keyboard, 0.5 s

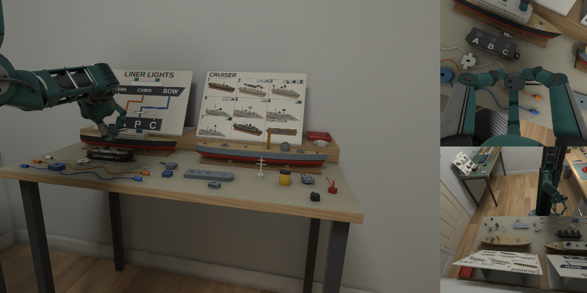R -339 181 871, 6 74 67, 94 19 -29, 33, tips 0 -24 151, 21 12 151, -22 13 152. Base. Camera 322, 1 26 97, 100 -2 0

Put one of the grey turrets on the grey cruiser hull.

> d1 s1 x15 B 54 -7 -15.4
